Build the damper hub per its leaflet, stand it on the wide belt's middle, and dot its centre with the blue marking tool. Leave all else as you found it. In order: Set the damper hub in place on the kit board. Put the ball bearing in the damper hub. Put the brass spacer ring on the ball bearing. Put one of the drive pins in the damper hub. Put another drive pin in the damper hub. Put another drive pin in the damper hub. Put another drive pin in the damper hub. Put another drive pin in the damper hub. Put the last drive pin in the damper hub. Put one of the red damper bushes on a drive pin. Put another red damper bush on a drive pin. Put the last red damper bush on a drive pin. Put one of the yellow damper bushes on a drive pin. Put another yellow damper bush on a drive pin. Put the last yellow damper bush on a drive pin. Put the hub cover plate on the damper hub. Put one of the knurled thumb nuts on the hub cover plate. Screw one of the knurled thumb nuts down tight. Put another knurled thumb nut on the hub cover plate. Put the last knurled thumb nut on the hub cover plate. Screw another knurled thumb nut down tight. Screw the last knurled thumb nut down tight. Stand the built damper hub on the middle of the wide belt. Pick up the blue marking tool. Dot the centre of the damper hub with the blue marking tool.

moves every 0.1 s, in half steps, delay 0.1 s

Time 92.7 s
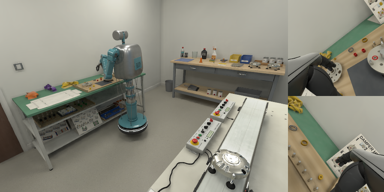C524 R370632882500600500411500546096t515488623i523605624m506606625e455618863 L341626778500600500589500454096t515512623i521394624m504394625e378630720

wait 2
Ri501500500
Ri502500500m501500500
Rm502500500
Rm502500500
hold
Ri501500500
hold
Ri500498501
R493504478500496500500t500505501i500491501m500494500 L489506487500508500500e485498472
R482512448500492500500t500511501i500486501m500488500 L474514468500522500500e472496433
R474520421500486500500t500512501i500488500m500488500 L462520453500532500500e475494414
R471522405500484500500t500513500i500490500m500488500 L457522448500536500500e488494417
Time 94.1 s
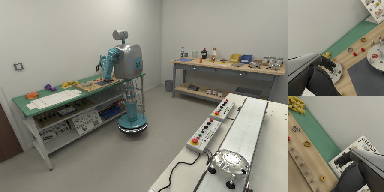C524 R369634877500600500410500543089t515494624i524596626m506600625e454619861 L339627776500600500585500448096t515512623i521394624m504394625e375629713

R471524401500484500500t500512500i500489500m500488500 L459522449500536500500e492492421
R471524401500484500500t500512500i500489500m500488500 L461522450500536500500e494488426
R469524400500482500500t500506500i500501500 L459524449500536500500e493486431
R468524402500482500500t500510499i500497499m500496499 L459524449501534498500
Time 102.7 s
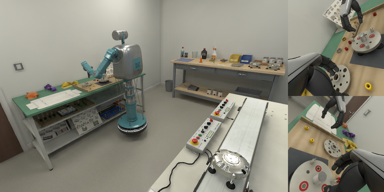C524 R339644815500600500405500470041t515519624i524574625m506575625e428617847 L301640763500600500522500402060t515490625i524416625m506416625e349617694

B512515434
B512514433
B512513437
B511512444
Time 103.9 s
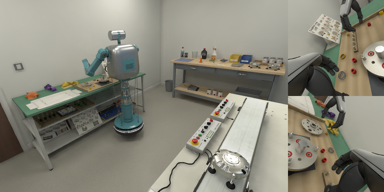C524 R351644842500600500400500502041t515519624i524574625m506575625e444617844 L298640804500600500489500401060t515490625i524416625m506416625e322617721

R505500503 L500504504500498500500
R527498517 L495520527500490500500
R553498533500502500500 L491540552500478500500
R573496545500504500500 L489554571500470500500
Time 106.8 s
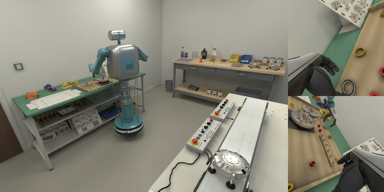C524 R409640878500600500401500510072t515488623i516606624m506544576e499602852 L292664835500600500532500405060t515490625i524416625m506416625e332619748

Rt500514502i500492502 L499526497
Rt500516501i500489501 L500550496
Rt500511500i500487501 L500554496
Rt500509500i500489500 L501542498
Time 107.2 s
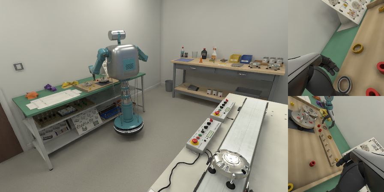C524 R409640878500600500401500510052t515503625i516595626m506544575e499602852 L292671835500600500532500405060t515490625i524416625m506416625e332619749

Rt500511500i500489500 L500522500
Rt500513500i500490500
Rt500510500i500489500 L500500500
Rt500509500i500489500 Lt500498500i500503500m500503500
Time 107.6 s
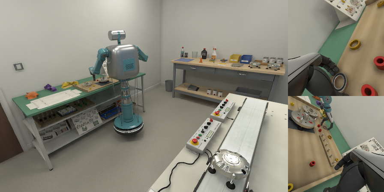C524 R409640878500600500401500510032t515516625i516581626m506544575e499602852 L292675835500600500532500405060t515490625i524416625m506416625e333620749

Rt500509500i500488500 Lt500496500i500505500m500505500
Rt500508500i500494500 Lt500495500i500505500
Rt500504500i499494500 Lt500496500i500505500m500505500
Rt500502499i500496499 Lt500496500i500505500m500505500
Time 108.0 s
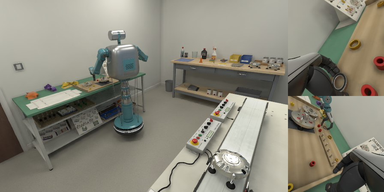C524 R409640878500600500401500510016t515526625i516570626m506543575e499602852 L292675835500600500532500405051t515487625i524421625m506420625e333620749

Rt500506498i500491498m500500498 Lt500496500i500505500m500505500
Rt500501500i500499500m500500499 Lt500496500i500505500m500505500
Rm500500501 Lt500496500i500505500m500505500
Rm500500501 Lt500498500i500501500m500501500
Lt500493499i500502499m500502499
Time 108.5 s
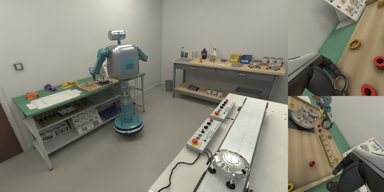C524 R409640878500600500401500510012t515528624i515566626m506543574e499602852 L292675835500600500532500405043t515484625i524427626m506426626e333620749

Lt500488498i499503499m500503498
Lt501487498i499505499m500505498
Lt501487498i499507499m500507499
L500490500t501488498
L501478498
L507454495
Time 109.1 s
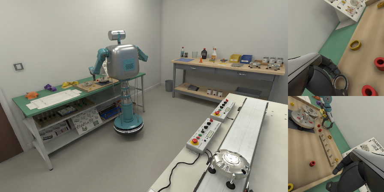C524 R409640878500600500401500510013t515527625i515566626m506543574e499602852 L292674835500600500533500405033t516477624i523429625m506429625e333620749

L519434490t500490498i500505499m500505498
L539426478
L560432464m500505499
L576448454t501489498
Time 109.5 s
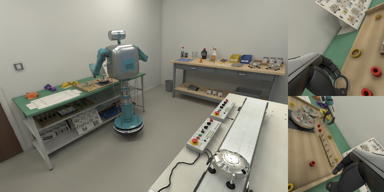C524 R409640878500600500401500510013t515527625i515566626m506543574e499602852 L298660831500600501533501405033t515478624i524430625m506430624e333622744

L583464449
L589476447
L592480447
L592480447e547524455
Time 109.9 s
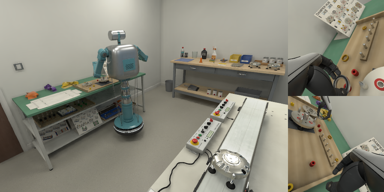C524 R409640878500600500401500510013t515527625i515566626m506543574e499602852 L316653820500600501533501406033t515478624i524430625m506429625e340628733

L589484447
L581496454
L565506462
L539508478
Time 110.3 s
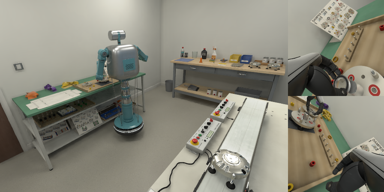C524 R409640878500600500401500510013t515527625i515566626m506543574e499602852 L334650810500600501533501406033t515478624i524430625m506429625e349632722

Lt503489498
hold
L500500500
L500500500498502499500
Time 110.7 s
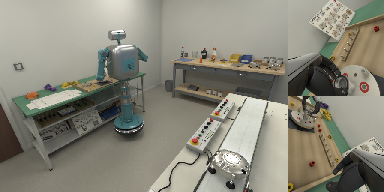C524 R409640878500600500401500510013t515527625i515566626m506543574e499602852 L337651808500600500533500405033t516478624i524430625m506430625e352633719

L499500502493502496500
L497500505486500493500
L498502508483500489500
L498500508483500489500
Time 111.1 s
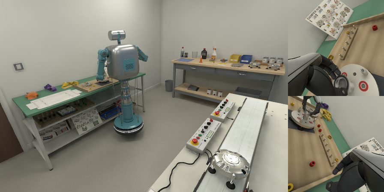C524 R409640878500600500401500510013t515527625i515566626m506543574e499602852 L337651808504600493532493406033t516478624i524430625m506430625e351632723

L499500506489500492500
L500500504
L501500503498500499500
hold
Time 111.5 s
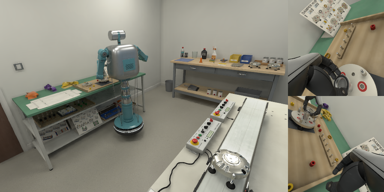C524 R409640878500600500401500510013t515527625i515566626m506543574e499602852 L337651809509599487531485406033t516478624i524430625m506430625e349632729

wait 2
L498500499t500489498
L497502501502500501500
hold
L498504499
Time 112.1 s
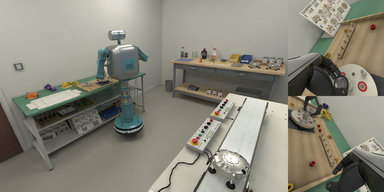C524 R409640878500600500401500510013t515527625i515566626m506543574e499602852 L337652809509599487531485406033t516478624i524430625m506430625e349632729

L500504500
L500506500
L500508500
L500508500
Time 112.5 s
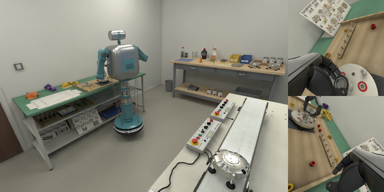C524 R409640878500600500401500510013t515527625i515566626m506543574e499602852 L337653809509599487531485406033t516478624i524430625m506430625e349632728

L500510500
L500510500
L500506500
hold
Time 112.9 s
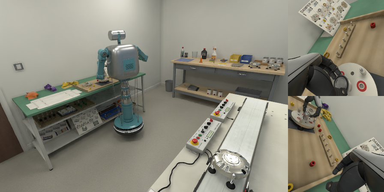C524 R409640878500600500401500510013t515527625i515566626m506543574e499602852 L337655809509599487531485406033t516478624i524430625m506430625e349632727

hold
Lt501491498i499504500m500503499
Lt500497500i500501500m500501500
Lt500501500i500499500m500499500
